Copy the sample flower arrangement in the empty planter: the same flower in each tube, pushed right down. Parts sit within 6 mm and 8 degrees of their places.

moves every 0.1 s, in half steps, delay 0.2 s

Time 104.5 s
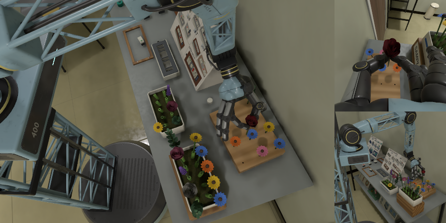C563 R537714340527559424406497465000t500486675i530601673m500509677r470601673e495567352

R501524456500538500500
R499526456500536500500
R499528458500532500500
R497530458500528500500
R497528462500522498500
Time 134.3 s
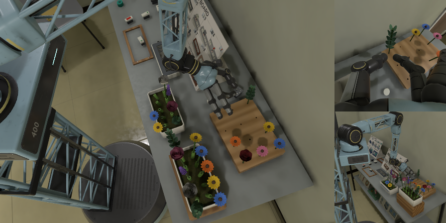C563 R529735389578559478475496403013t500481676i530625657m500517678r470624657e480579391

R498500502
hold
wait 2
R498500502
hold
R500500500
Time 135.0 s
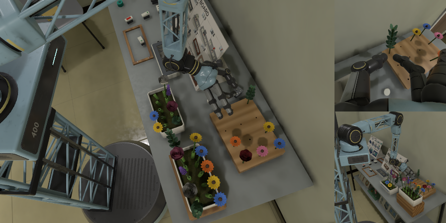C563 R529735389578559478475497403013t500481676i530625657m500517678r470624657e480579390

hold
R502504498
R508518498
R516534494
R526546491
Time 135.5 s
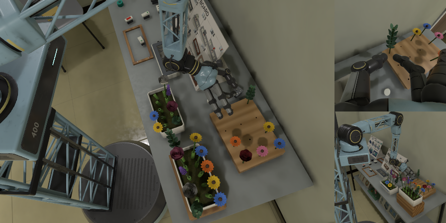C563 R529735389578559478475497403013t500481676i530625657m500517678r470624657e480580390

R534550489
R536548489e502548496
R538542487500498500500e504544492
R538530489
R534522487t500502500m500498500
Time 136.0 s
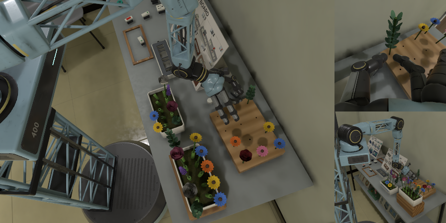C563 R537747387578559478475497403013t500481676i530625657m500517678r470624657e482590389

R532510491t500505500m500494500
R524508493t500505500
R514504496t500505500m500494500
Rt500505500m500494500
Rt500501500m500498499
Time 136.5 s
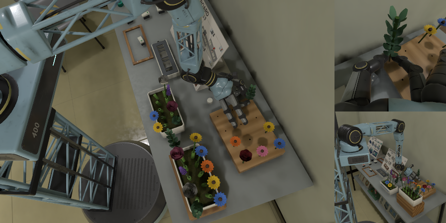C563 R545751385578559478476496403004t500485676i530625657m500512678r470624657e483596386

Rt500503498i500497503m500494497r500497502
R502500500t500505497i500493506m500492495r500493506
Rt500506498i500493506m500491497r500492506
Ri500492506m500492497r500492506
R502498498i500492506r500492506
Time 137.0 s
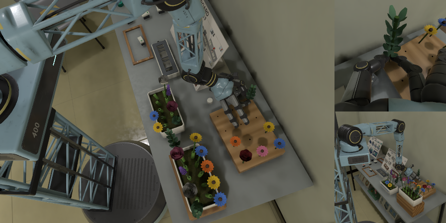C563 R545751384578559479476496403001t500486676i530620661m500510678r470620661e483596385

Ri500492506r500492505
Ri500492505r500492505
Ri500494504r500492505
Ri500495503r500493504
Ri500495503r500494504
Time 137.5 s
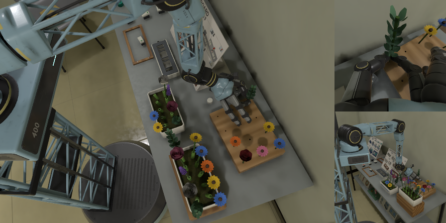C563 R545751384578559479476497403000t500487676i530608670m500510678r470607669e483596385

R502490500
R502472500
R502450500
R500432498
R498428498
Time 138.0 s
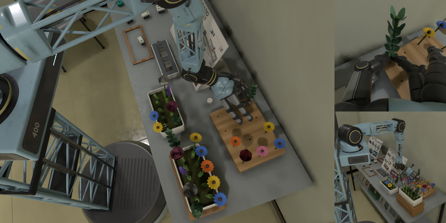C563 R545748384578559479476496403000t500487676i530603673m500510678r470601674e484594385

R500430500e496428502
R500448500
R500472502
hold
hold
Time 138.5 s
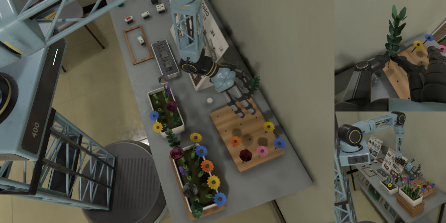C563 R545732384578559479476497403000t500487676i530603673m500510678r470600674e484578385

hold
hold
R500500498
hold
R500500498
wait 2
R482484506498502500500
R460468515498504498500
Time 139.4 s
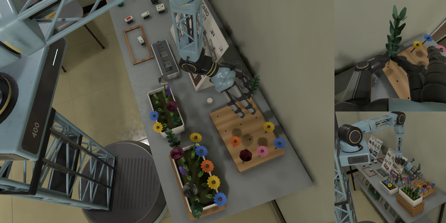C563 R545732384578559479476497403000t500487676i530603673m500510678r470600674e484577385

R437448530496506498500
R421440536494506498500
R413434540492508496500
R407436543492510494500
R405440545492514494500
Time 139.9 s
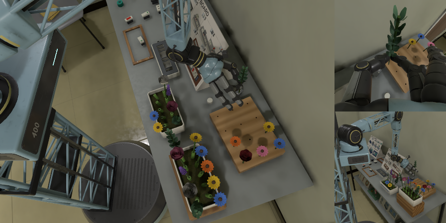C563 R532722390578557474473494404000t500487676i530603673m500510678r470600674e479569390

R403444547490514496500e448466557
R401450545488514496500e446476560
R397454547488514496500e446482557
R395462547488514494500
R393468549488514496500
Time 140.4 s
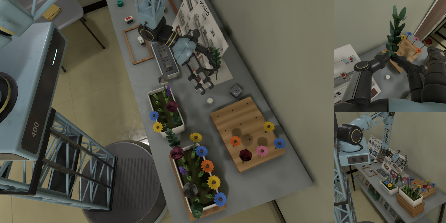C563 R506706401576551461462487408000t500488676i530603673m500510678r470600674e465558405

R391480547488514496500
R391492545490514496500
R389510541490514496500
R391526537488514496500
R395546525488512498500
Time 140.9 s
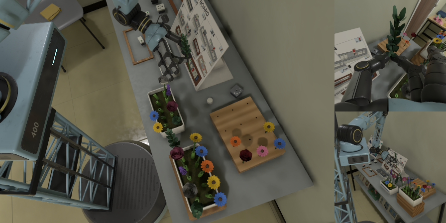C563 R481702411574546450453482414000t500488676i530603673m500510678r470600674e455560416

R404564513490512498500
R420578498492510498500
R438582486494508498500
R457572479496504500500
R473552479498502500500
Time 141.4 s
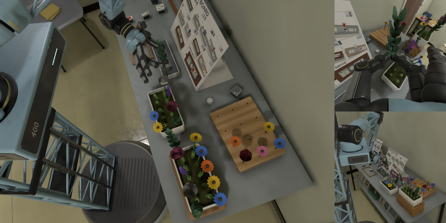C563 R458716414569540439444475421000t500488676i530603673m500510678r470600674e443579428

R490526486
R496508494
hold
hold
hold
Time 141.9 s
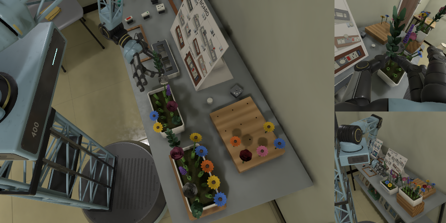C563 R453725411568538438443474422000t500488676i530603673m500510678r470600674e440591430

R498516496502502504500
R494532494
R494540492
R496536492
R498530492
R498524492
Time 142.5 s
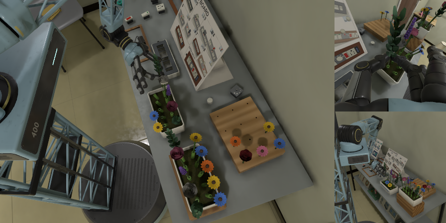C563 R452730410567540437443474422000t500488676i530603673m500510678r470600674e440595430

R500520494
R500516494
R500510494
hold
hold
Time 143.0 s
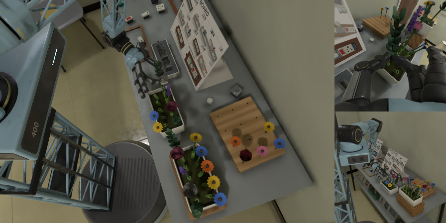C563 R452736409567540437443474422000t500488676i530603673m500510678r470600674e440601429

hold
hold
R500500500
R500500502
hold
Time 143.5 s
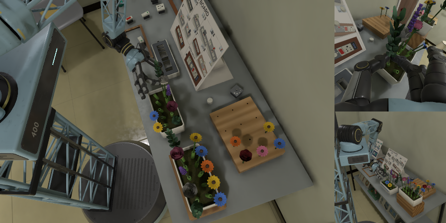C563 R452737408567540437443474422000t500488676i530603673m500510678r470600674e440601429

hold
hold
R500510496
R500520492
R500526490
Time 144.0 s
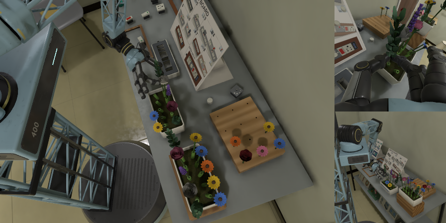C563 R452737409567540437443474422000t500488676i530603673m500510678r470600674e440601429

R500524492t500503498i500499500m500494498
Rt500501499m500498499
R500502498t500499500i500501500m500501500
Ri500501500
Rt500499500m500501500
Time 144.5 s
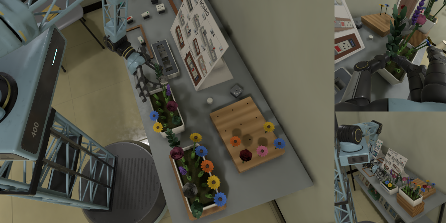C563 R452741407567540437443474422000t500487675i530601673m500510678r470600674e439605429

Rt500498500m500501500
Rt500496500m500503500
Rt500494500i500507495m500505500r500508495
Rt500496500i500513491r500515490
Ri500515490r500516489
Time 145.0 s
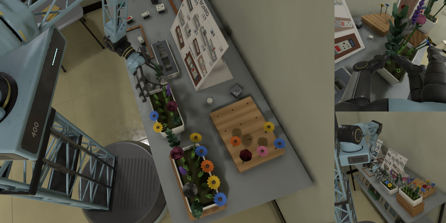C563 R452741407567540437443474422004t500485676i530603673m500513678r470600674e439605429

Ri500514490r500514490
Ri500509493r500510493
R494498506i500505495r500507494
R480498517
R465496527i500503497r500502498
